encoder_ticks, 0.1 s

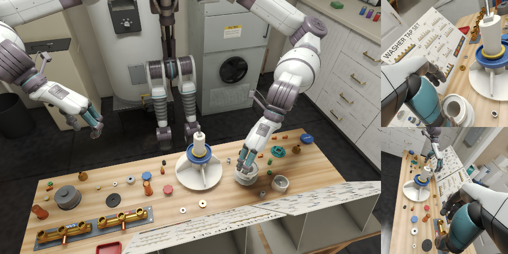R joints 41 79 -35 117 99 -60 -29, 527 -353 334, 0 1 -100, 53 85 1, 49, tips 21 23 153, 34 93 155, 9 93 155. L joints 54 52 -61 105 65 -52 1, 637 176 158, -3 -2 -100, -71 71 0, 97, tips 21 2 153, 33 -115 155, 9 -116 155. Torso joints 564. Camera 1079 -138 835, -68 15 -72, 23 97 -2
2514,2942,1654,3378,3171,1368,1713,49,21,23,153,34,93,155,9,93,155,2661,2645,1351,3238,2789,1462,2057,97,21,2,153,33,-115,155,9,-116,155,564

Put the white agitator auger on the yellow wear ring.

2514,2942,1654,3378,3171,1368,1713,50,21,23,153,34,93,155,9,93,155,2645,2642,1345,3227,2762,1483,2051,81,22,-6,155,33,-112,155,9,-113,155,563
